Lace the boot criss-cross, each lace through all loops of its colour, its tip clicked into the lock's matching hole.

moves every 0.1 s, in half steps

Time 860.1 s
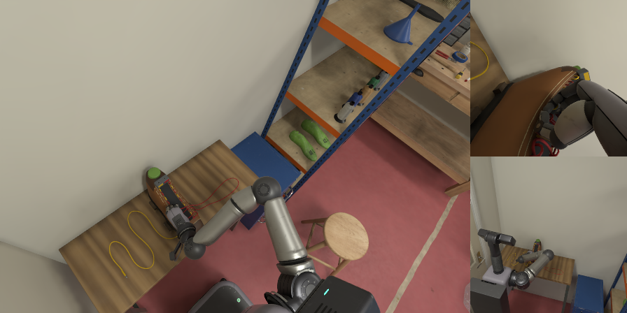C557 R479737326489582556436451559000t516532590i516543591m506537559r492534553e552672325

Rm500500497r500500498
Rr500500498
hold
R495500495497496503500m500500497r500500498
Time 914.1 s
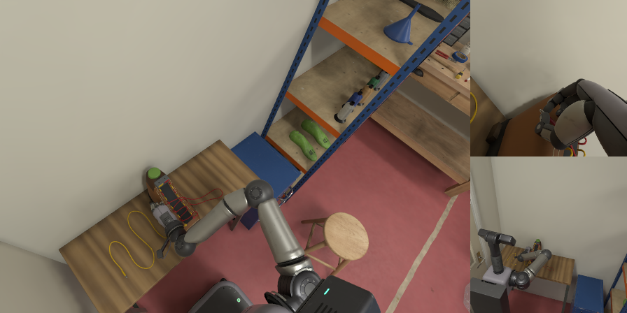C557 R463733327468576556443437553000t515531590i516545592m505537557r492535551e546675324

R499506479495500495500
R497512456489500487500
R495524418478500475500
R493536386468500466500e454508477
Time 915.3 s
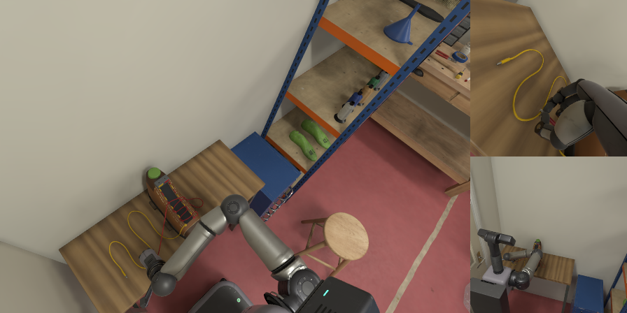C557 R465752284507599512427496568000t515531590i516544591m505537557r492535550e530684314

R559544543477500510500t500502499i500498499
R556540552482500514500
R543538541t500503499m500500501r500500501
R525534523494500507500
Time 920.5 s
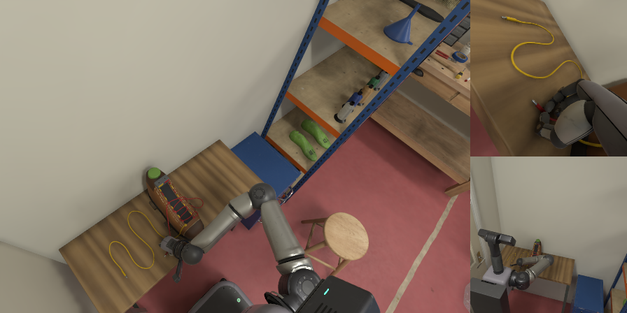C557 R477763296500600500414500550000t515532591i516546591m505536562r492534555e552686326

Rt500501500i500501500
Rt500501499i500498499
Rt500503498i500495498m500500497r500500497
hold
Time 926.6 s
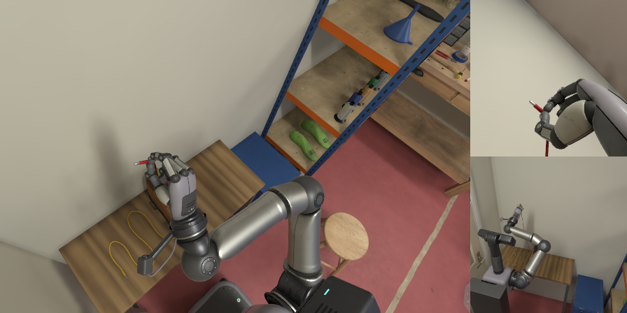C557 R478596302428496569533410529000t515532590i516545592m505537554r492536548e563633308

hold
hold
hold
hold
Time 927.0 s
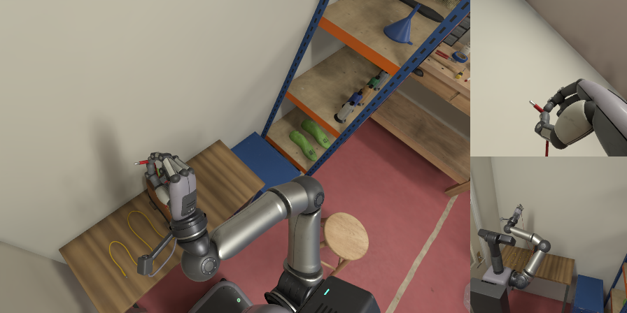C557 R478596302428496569533410529000t515532590i516545592m505537554r492536548e563633308

hold
hold
hold
hold
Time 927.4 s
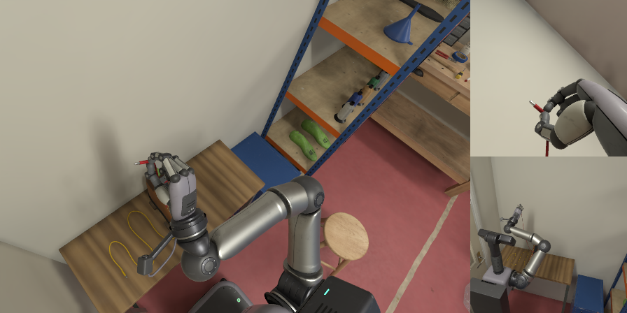C557 R478596302428496569533410529000t515532590i516545592m505537554r492536548e563633308

hold
hold
hold
hold
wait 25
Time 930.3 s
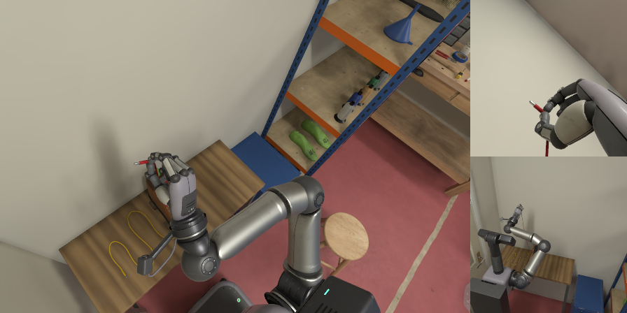C557 R478596302428496569533410529000t515532590i516545592m505537554r492536548e563633308

hold
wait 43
R495516495496498491500
R490538489493496481500
R482576481487492465500
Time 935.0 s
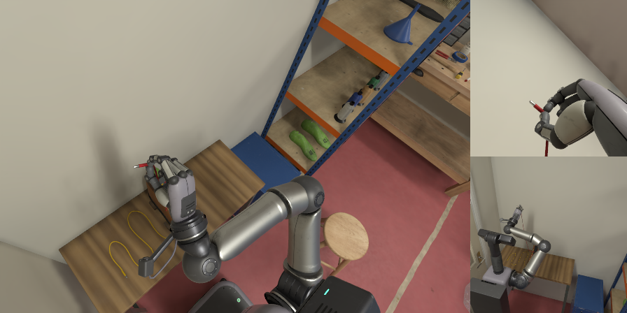C557 R477599302427501568528409531000t515532590i516545592m505537554r492536548e563633308

R474610472480488451500e494514513
R468638465473484437500e488518515
R463656461470482428500
R459664460469482423500
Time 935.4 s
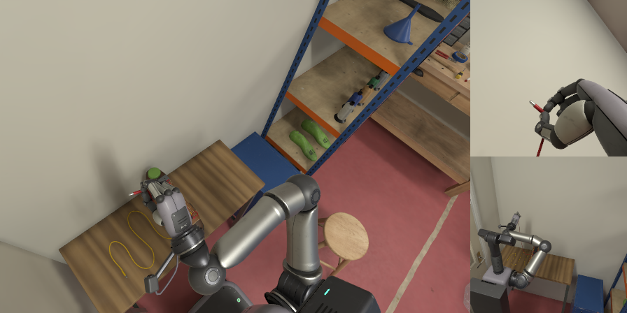C557 R472621297427533560496410544000t515532590i516545592m505537554r492536548e562635310

R457668459469482421500
R457670459467482423500e452526508
R457672461464486424500e441530505
R458672472457500428500e424536498
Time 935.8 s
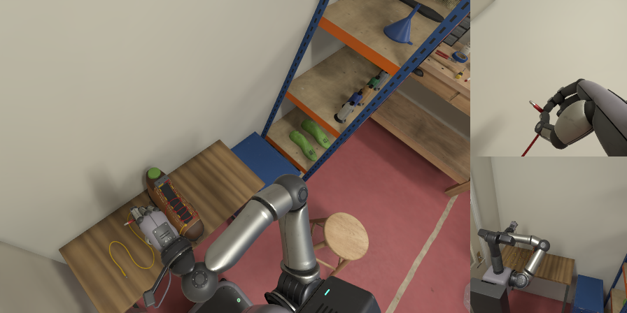C557 R466648291444569546459429557000t515532590i516545592m505537554r492536548e556638311

R459674483449518435500e412534487
R463670500442544447500e410518465
R467662516437568458500e416500444
R475646533438588469500e423488432
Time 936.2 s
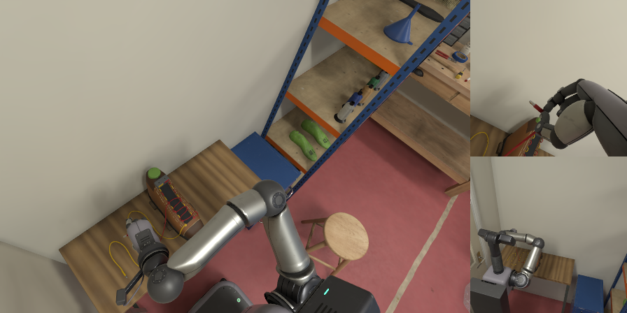C557 R461675291475592529458463583000t515532590i516545592m505537554r492536548e543642307

R482630543442602478500e427494431
R489612549445610487500e431506440
R495598550450614495500e436522454
R499584549453616504500e445528467
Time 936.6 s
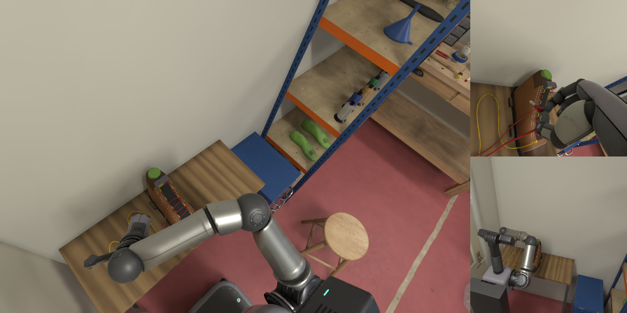C557 R460693298494599509510492599000t515532590i516545592m505537554r492536548e532642298

R506570547460618512500e457534482
R513554545466618520500e472536503
R518544540471620523500e485536517
R521536539474620526500
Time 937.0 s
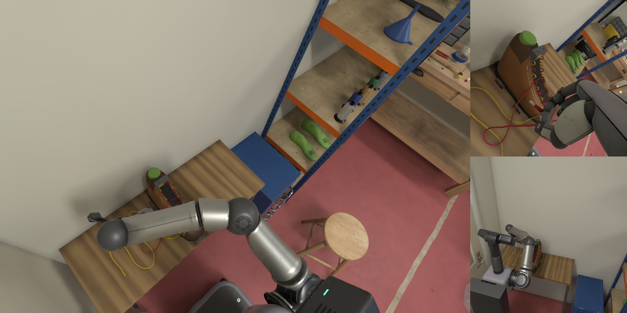C557 R461702304485599496566513574000t515532590i516545592m505537554r492536548e527647297

R523532539478622527500
R523528537480622528500
R525526540480620530500
R533526548479616538500
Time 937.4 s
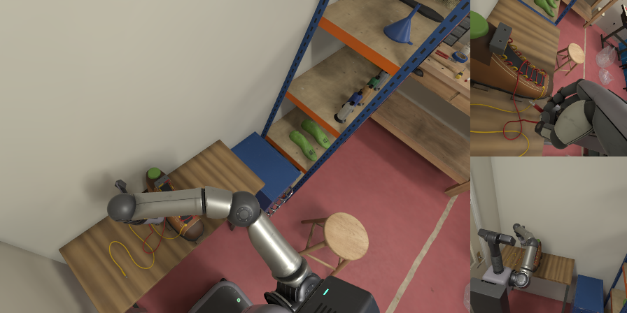C557 R464706310468595500593532519000t515532590i516545592m505537554r492536548e529652303

R542526561479612548500
R554524577483600562500
R560522586488584569500
R555530581494562562500
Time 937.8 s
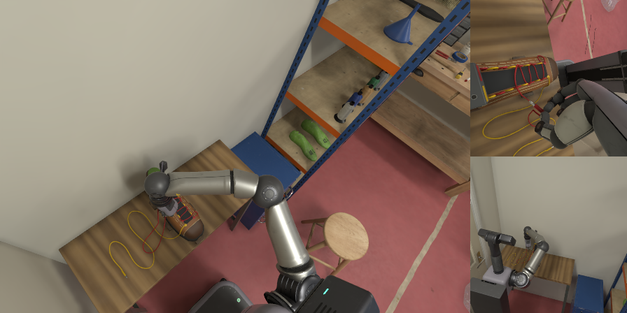C557 R471710323443581515575558470000t515532590i516545592m505537554r492536548e546652316

R541540565495542548500
R522554547499524529500
R510562534
R502562525
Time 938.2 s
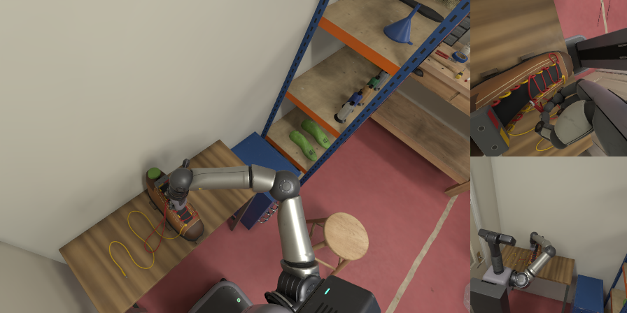C557 R474718331434571523560569459000t515532590i516545592m505537554r492536548e559655323

R501556521
R501538513
hold
R500508500
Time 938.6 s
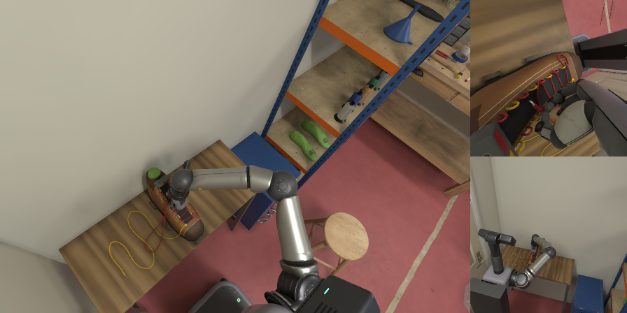C557 R474724334433571523559569459000t515532590i516545592m505537554r492536548e559658324

hold
hold
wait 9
R498502501503504497500
R496506507506510493500
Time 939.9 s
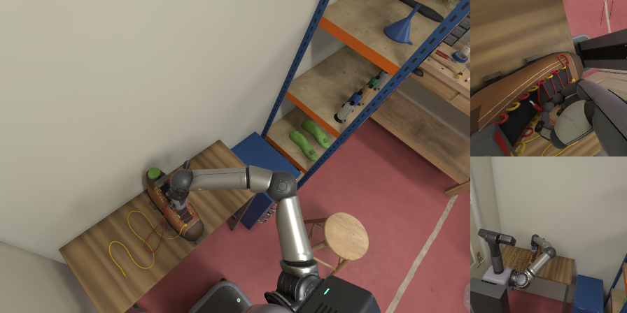C557 R474724334434571524560569459000t515532590i516545592m505537554r492536548e559659324

R497510512511518490500
R498510514513524489500
R498508514515526490500
R500506516513528491500
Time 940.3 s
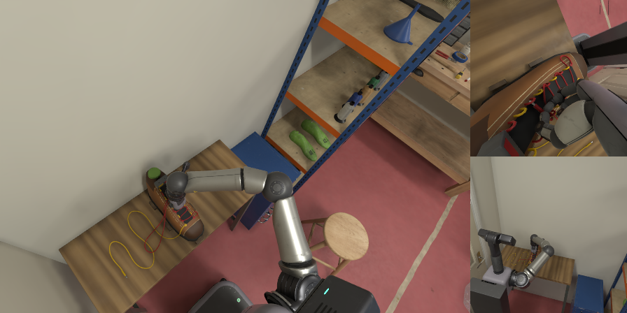C557 R474726337442573536558568456000t515532590i516545592m505537554r492536548e555658322

R504506518510528492500
R506504518510526494500
R508504517508524494500
R507502514505522495500
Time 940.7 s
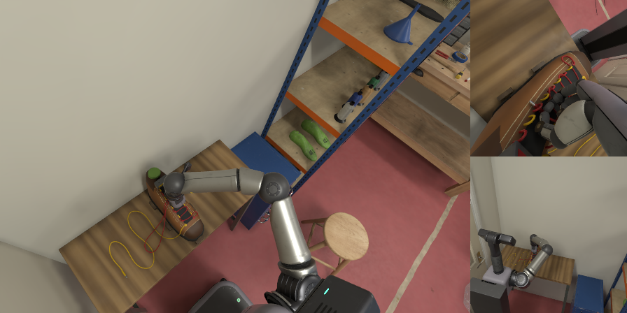C557 R475727340450573547554569452000t515532590i516545592m505537554r492536548e552657321

R506502510
R503500505502508499500
hold
hold
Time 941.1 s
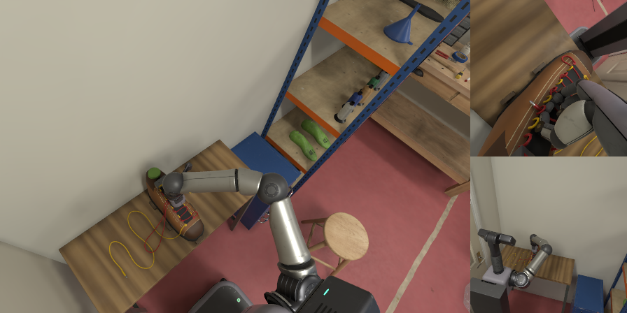C557 R476727341453573550553569450000t515532590i516545592m505537554r492536548e551656321

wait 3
Rt500504498
R502498499t500503498i500497498
Rt500500499i500501499m500499504r500499503
R503496497t500496500i499505500m500498505r500498506
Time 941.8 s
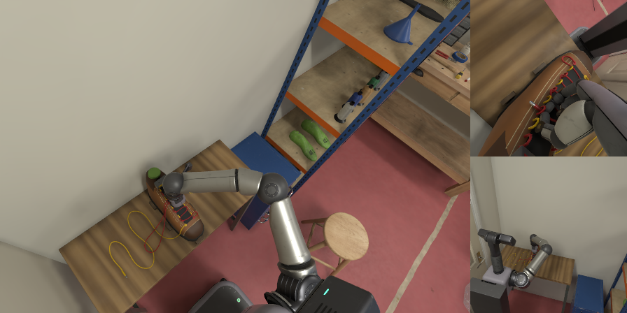C557 R476727341453573550553569450000t515532590i516546592m505537555r492536549e551656321

Rt500495500i499506500m500500506r500498506
Rt500495501i499506501m500500504r500499504
Ri499504500m500501503
Ri499503500
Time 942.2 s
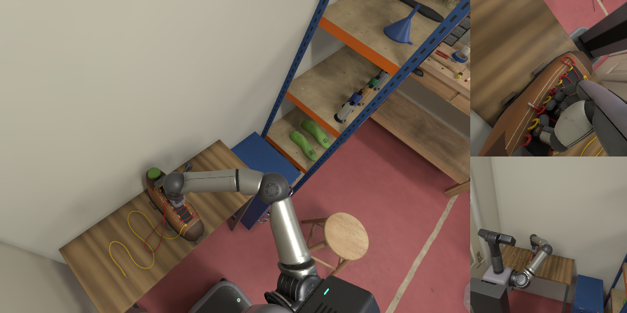C557 R476727341453573550553569450004t514527590i515552592m505536561r492534555e551656321

Ri500502500
R503492495
R506488491
R509482488
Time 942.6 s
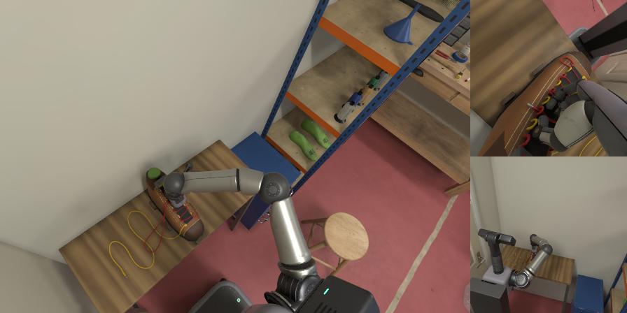C557 R477726341453572550553569450006t514526591i515554592m505537562r492534555e552656321

R512482487i500499500
Rt500501500
Ri500498500
R502496494
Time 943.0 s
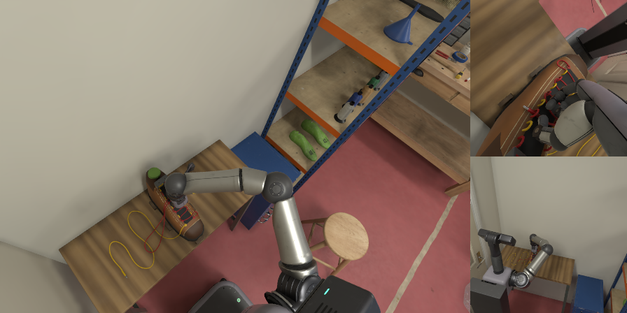C557 R478724339453573550553569450005t514527591i515552592m505537562r492534555e553654321

hold
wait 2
R505498503494492507500
R510500511486480515500
R519504524472464526500
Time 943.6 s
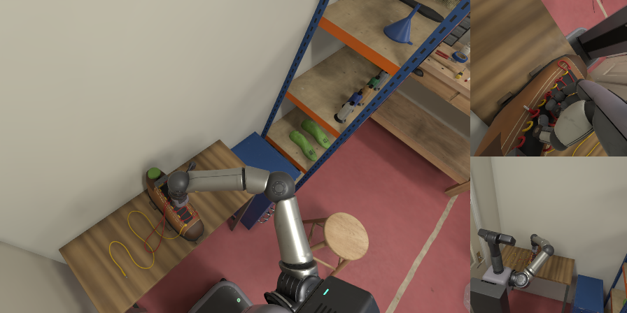C557 R478724340448573545553569450005t514527591i515552592m505537562r492534555e556655322

R523506531465452532500
R516510531466454532500
R507514527474464526500
R493516517483478516500
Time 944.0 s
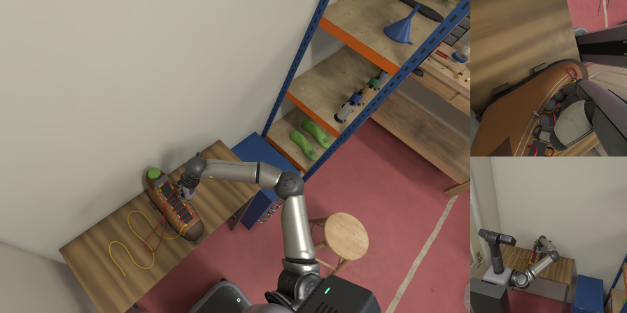C557 R480726344429568519553569450005t514527591i515552592m505537562r492534555e566663327

R485516508492488508500
R487512503
hold
hold
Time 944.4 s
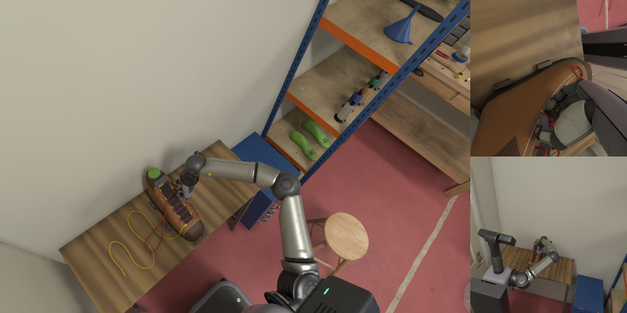C557 R478728345427567514553568450005t514527591i515552592m505537562r492534555e565666328

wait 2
Rt500504500i501495500
hold
Ri500495500
Rt500503500i500495500
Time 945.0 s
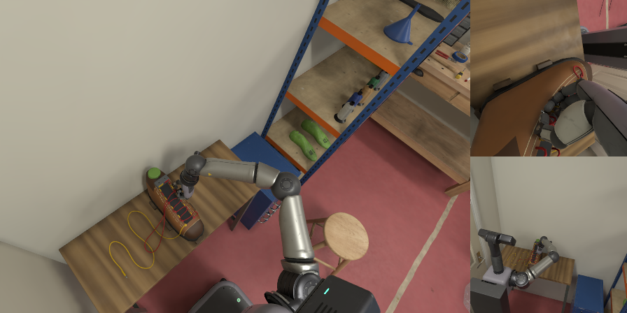C557 R478728345427567514553568450000t514531591i516547592m505537562r492534555e565666328

Rt500503499i500495499
Rt500504499
Rt500501499i500498499
Rt501503497i501496497m500500498r500500499
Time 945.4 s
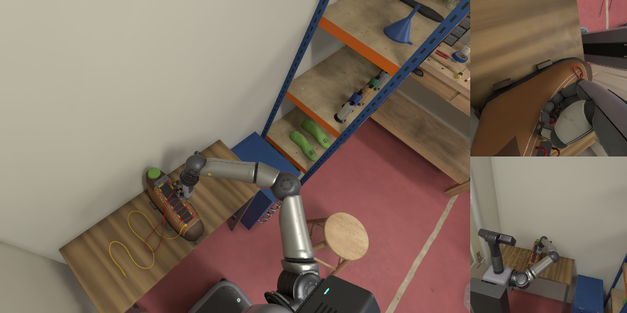C557 R478728345427567514553568450000t514532591i516545592m505537562r492534555e565666328

Rm500500497r500500497
Rt501504497i501495497
Rm500500497
Rr500500498
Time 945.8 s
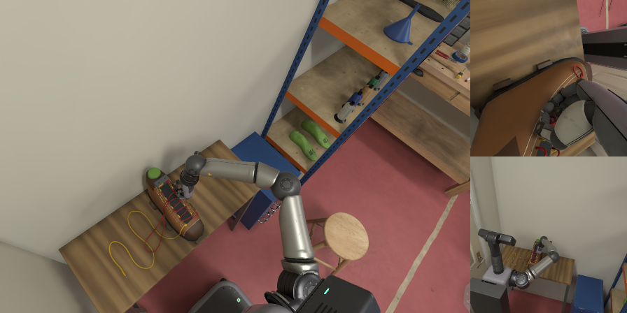C557 R478728345427567514553568450000t515531590i516545592m506537559r492534552e565666328

Rm500500497r500500498
R500500500502502499500
R504500507508508494500t500505498m500500497r500501498
R507502514511514490500
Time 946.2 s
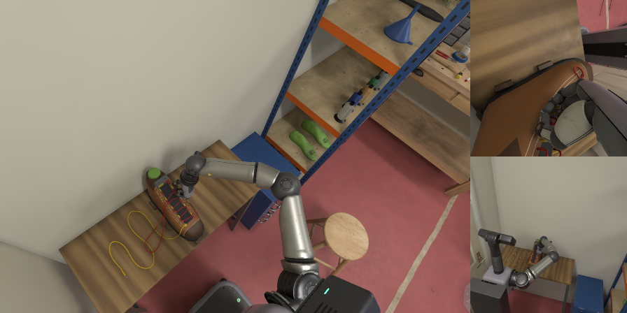C557 R479728346429568517553569451000t514531590i516545592m506537555r492534550e565666328

R511504522514518487500
R514506526514516487500
R515506529511512490500r500501499
R517506529
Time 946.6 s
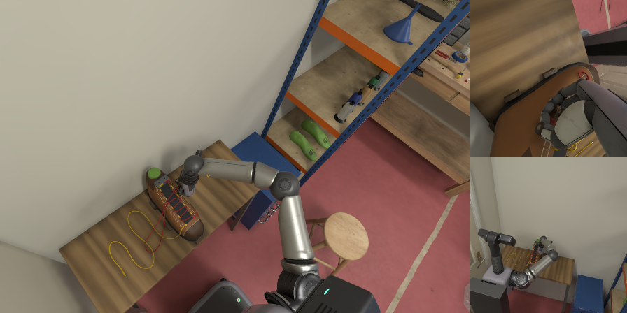C557 R481729350434571527554569451000t514531590i516545592m506537554r492535549e563664327

R514506526
R511504522
R507502512
hold
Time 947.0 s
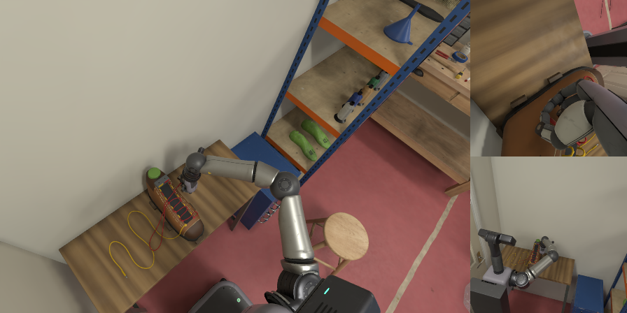C557 R483730354435571528554569451000t514531590i516545592m506537554r492536548e564665327

hold
hold
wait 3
R515506504493500494500
R534514511487500486500
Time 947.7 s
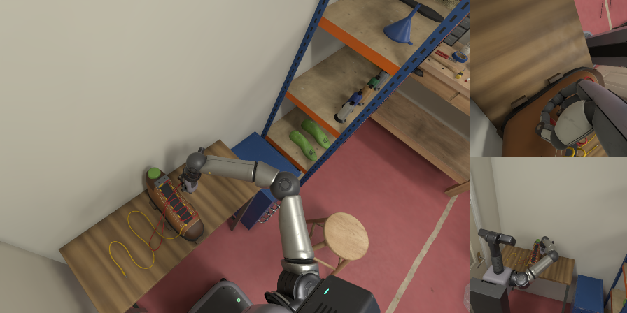C557 R483730354435571528554568451000t514531590i516545592m506537554r492536548e564665327

R569530523474500474500
R596544534464500463500
R617554542456500455500
R627560544451500450500
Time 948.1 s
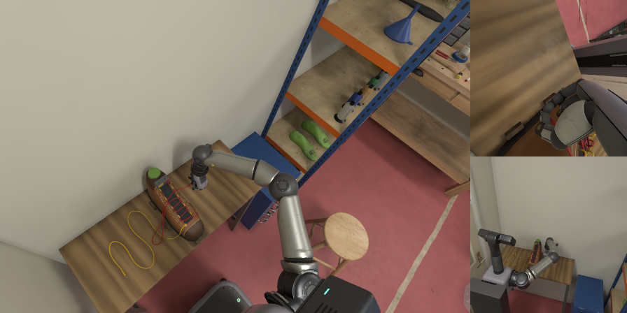C557 R496737358448584515563550441000t514531590i516545592m506537554r492536548e564669328

R623558543453500452500
R616554539456500455500
R598552528464500457500
R571556507475500456500
